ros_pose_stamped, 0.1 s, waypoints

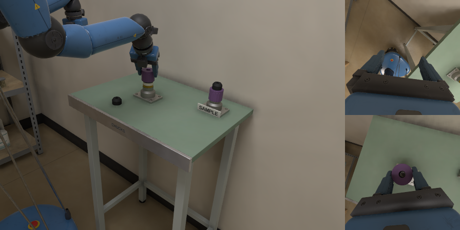R 577 9 111, 37 37 -85, 70 -71 0, 51. L 435 372 131, 8 -1 -100, 64 -76 6, 94. Base. Camera 75 -839 464, 53 70 -48, 82 -57 6
right_pose: {position: {x: 0.5768, y: 0.0091, z: 0.1107}, orientation: {x: -0.890, y: -0.364, z: -0.254, w: 0.107}}
right_gripper: {position: 0.0511}
left_pose: {position: {x: 0.4346, y: 0.3718, z: 0.1312}, orientation: {x: 0.939, y: 0.343, z: 0.036, w: 0.017}}
left_gripper: {position: 0.0940}
base: {forward: 0.0000, left: 0.0000, turn_left: 0.000}

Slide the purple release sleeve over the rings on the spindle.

right_pose: {position: {x: 0.5771, y: 0.0092, z: 0.1031}, orientation: {x: -0.889, y: -0.365, z: -0.255, w: 0.106}}
right_gripper: {position: 0.0414}
left_pose: {position: {x: 0.4350, y: 0.3713, z: 0.1312}, orientation: {x: 0.939, y: 0.343, z: 0.036, w: 0.017}}
base: {forward: 0.0000, left: 0.0001, turn_left: 0.000}
